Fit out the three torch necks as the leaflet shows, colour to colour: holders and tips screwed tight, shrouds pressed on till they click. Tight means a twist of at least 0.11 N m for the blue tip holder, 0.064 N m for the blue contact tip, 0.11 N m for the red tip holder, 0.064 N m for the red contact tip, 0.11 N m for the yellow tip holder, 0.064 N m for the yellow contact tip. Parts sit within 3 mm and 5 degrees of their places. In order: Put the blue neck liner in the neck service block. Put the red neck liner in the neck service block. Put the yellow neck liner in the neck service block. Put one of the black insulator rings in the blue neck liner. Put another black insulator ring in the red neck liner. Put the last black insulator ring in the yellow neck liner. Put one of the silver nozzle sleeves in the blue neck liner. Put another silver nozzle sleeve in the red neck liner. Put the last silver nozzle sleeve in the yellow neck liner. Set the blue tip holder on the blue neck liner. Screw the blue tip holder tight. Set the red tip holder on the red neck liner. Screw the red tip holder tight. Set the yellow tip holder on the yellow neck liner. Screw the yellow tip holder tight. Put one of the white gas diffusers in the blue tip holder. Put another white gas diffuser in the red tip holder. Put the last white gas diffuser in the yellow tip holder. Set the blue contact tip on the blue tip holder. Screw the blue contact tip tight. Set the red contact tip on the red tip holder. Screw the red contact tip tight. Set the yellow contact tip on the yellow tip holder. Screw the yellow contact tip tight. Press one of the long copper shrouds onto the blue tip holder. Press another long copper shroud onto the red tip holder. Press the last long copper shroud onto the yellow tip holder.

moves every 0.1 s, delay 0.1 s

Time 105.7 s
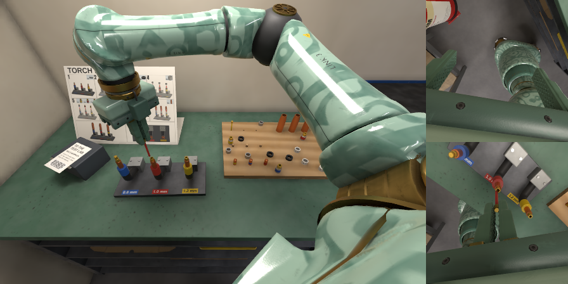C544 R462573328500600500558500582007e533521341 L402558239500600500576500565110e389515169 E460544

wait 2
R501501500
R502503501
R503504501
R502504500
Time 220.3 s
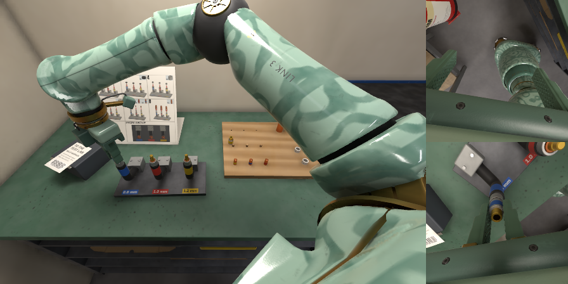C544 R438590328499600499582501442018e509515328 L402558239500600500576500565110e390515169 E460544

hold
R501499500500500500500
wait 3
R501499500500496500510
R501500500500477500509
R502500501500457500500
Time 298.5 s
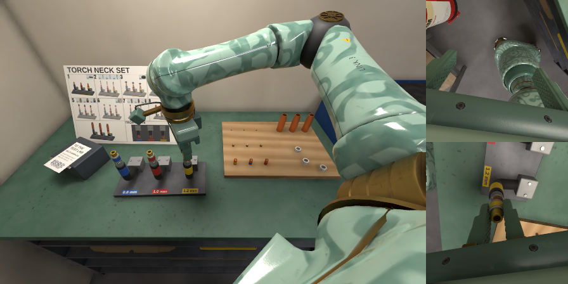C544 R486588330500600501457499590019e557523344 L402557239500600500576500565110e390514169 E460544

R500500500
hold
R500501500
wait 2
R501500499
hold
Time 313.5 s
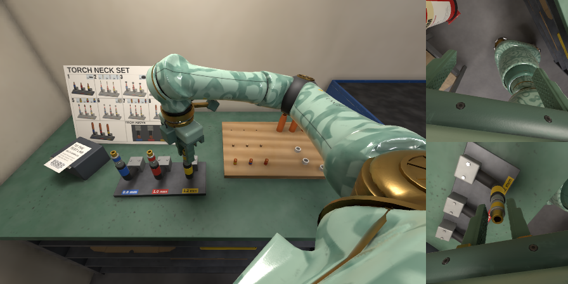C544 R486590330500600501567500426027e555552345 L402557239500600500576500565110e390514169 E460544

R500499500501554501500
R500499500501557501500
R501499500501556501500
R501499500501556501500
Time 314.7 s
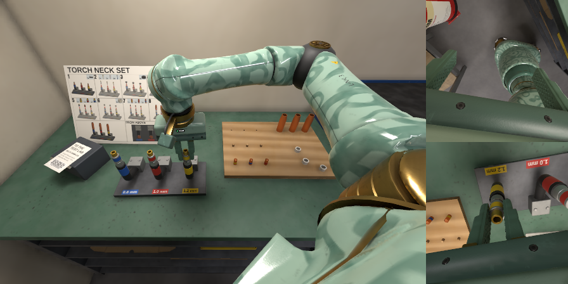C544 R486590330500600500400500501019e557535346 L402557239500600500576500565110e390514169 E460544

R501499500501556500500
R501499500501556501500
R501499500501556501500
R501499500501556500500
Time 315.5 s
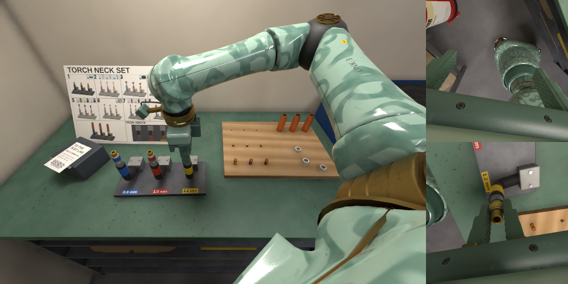C544 R486590330500600500505500600019e556523344 L402557239500600500576500565110e390514169 E460544

R501499500502556500500
R501499500501555500500
R501499500501555500500
R501499500501556500500
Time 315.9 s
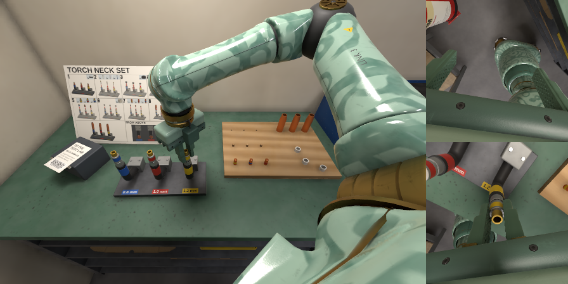C544 R486590330500600500576500565019e555518343 L402557239500600500576500565110e390514169 E460544

R502499500501556500500
R502499500501555500500
R502499500501555500500e493479491
R502499500501552499500
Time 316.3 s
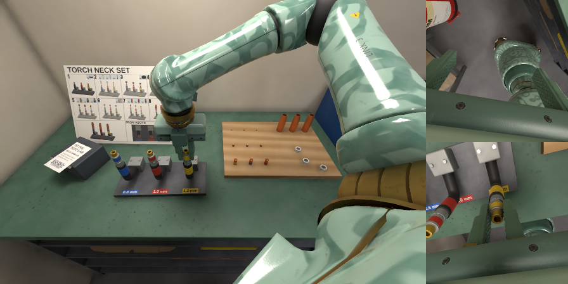C544 R486590330500600500600500500019e554511341 L402557239500600500576500565110e390514169 E460544

R502499500501533499500
R502499500501513499500
hold
hold
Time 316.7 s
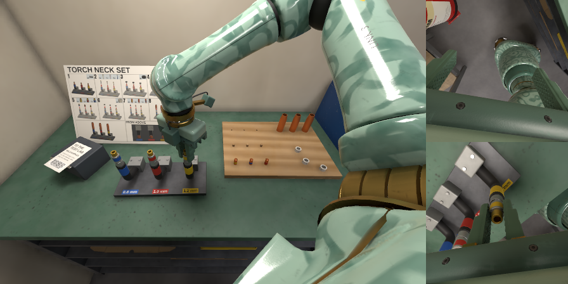C544 R486590330500600500583500444019e552505338 L402557239500600500576500565110e390514169 E460544

R501499500500500500500
hold
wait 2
R501500500500500500500
hold
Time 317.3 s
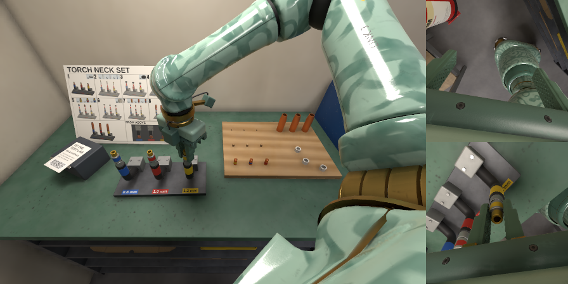C544 R486590330500600500582500443019e552505338 L402557239500600500576500565110e390514169 E460544

hold
hold
R501499500500495500510
R501499500500475499509
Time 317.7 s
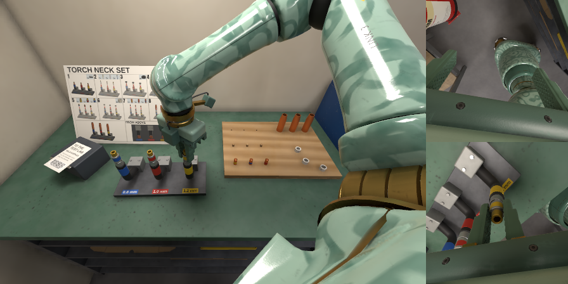C544 R486590330500600500582500442019e552505338 L402557239500600500576500565110e390514169 E460544

R501499500500455499500
R501500500500446499500
R501500499499444499500
R500500499499444499500
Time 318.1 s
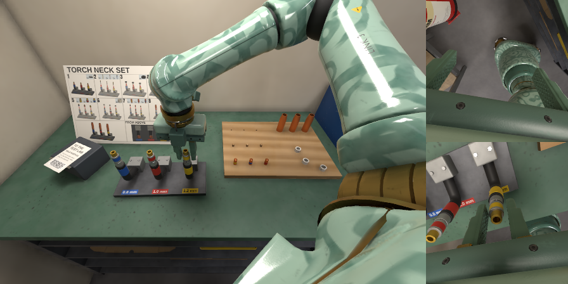C544 R486590330501600501600499501028e553510340 L402557239500600500576500565110e390514169 E460544

R500500500499445500500
R500500500499445500500
R500500499499445499500
R500500499500445499500
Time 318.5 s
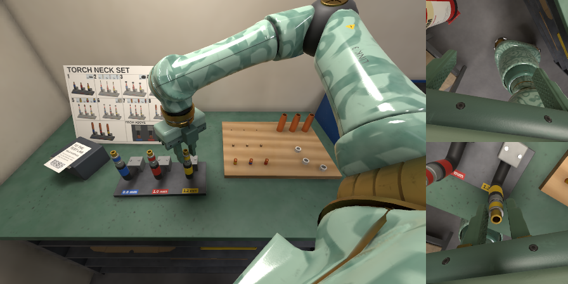C544 R486590330500600501568499573028e555517343 L402557239500600500576500565110e390514169 E460544

R500499500500445500500
R501499500499444500500
R501500500499444499500
R500500499499445499500
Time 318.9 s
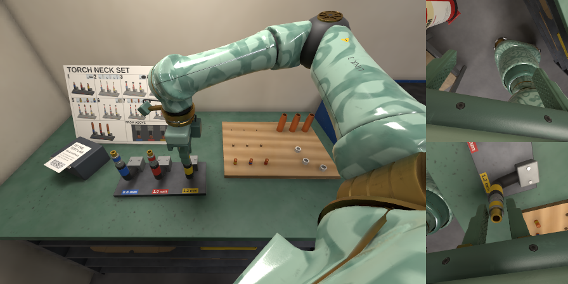C544 R486590330500600501505499600028e556523344 L402557239500600500576500565110e390514169 E460544

R499500499500445499500
R500500500500445500500
R500500500499445500500
R501499500499444499500
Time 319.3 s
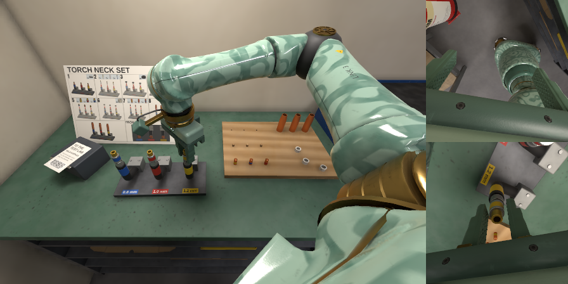C544 R486590330500600501425499566028e557529345 L402557239500600500576500565110e390514169 E460544

R500499500500444499500
R500500499500445499500
R500500499499445499500
R501500500499445500500
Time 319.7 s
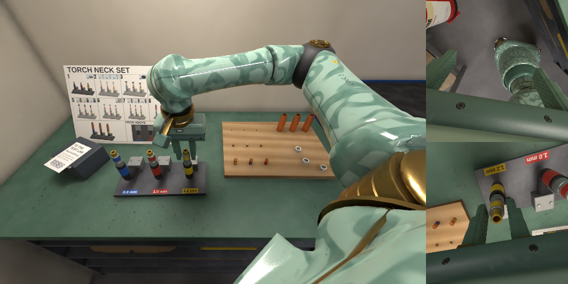C544 R486590330500600501400500501028e557535346 L402557239500600500576500565110e390514169 E460544

R500500500499445500500
R500500500500445499500
R500500499500444499500
R500500499499445499500
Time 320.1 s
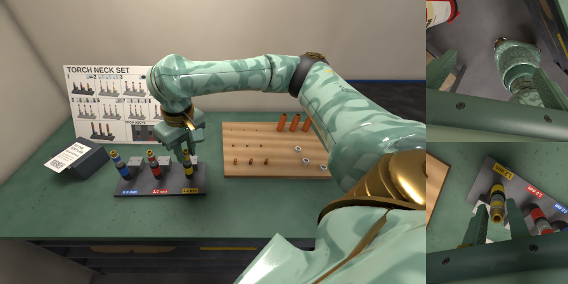C544 R486590330500600501437501422028e556541346 L402557239500600500576500565110e390514169 E460544

R501499500499445500500
R501499500499445500500
R500500500500444499500
R500500500500445499500
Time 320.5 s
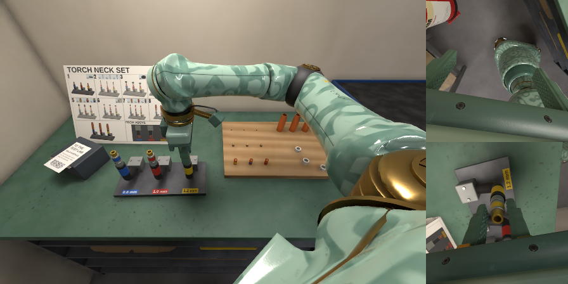C544 R486590330500600500512500401028e556547346 L402557239500600500576500565110e390514169 E460544

R500500500499448499500
R500500499499464500500
R500499499500488500472
R500499499501518500500
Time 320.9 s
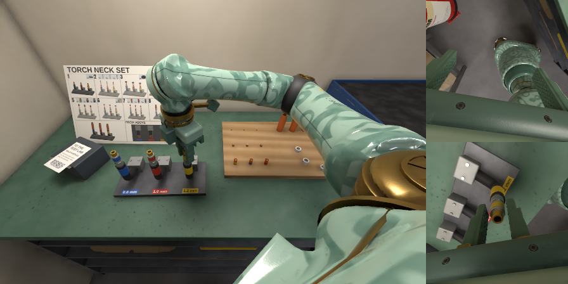C544 R486590330500600500567500426028e555552345 L402557239500600500576500565110e390514169 E460544

R500499500501542500500
R500500500500554501500
R500500500501556501500
R501500500501556501500
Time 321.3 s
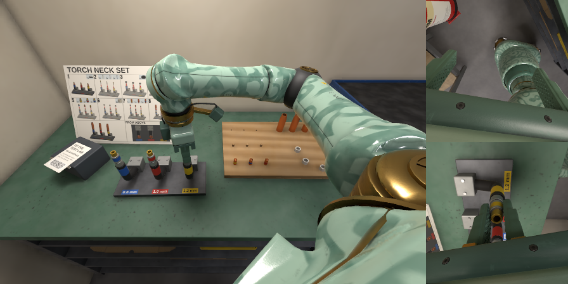C544 R486590330500600500515500401019e556548346 L402557239500600500576500565110e390514169 E460544

R501500500501556501500
R501500500501556501500
R501500500501556500500
R501500500501556500500
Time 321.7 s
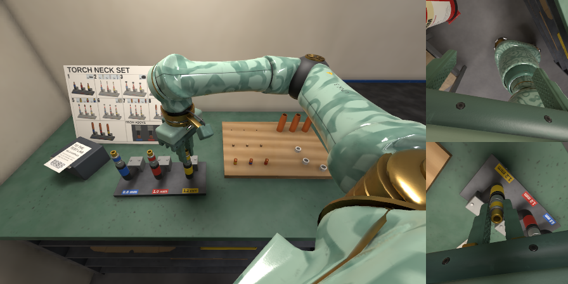C544 R486590330500600500439500421018e557542346 L402557239500600500576500565110e390514169 E460544

R501500500502556500500
R501500500502555500500
R501500500501556500500
R501500500501556500500
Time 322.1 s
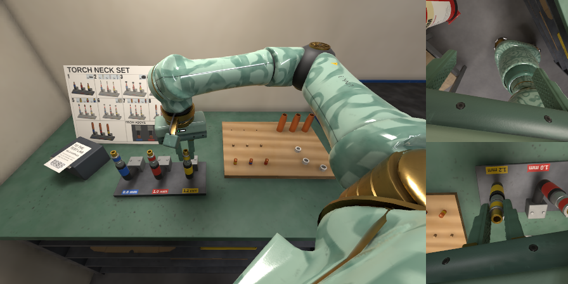C544 R486590330500600500400500490018e557536346 L402557239500600500576500565110e390514169 E460544

R501500500501556500500
R501500500501556500500
R501500500501556500500
R501500500501555500500
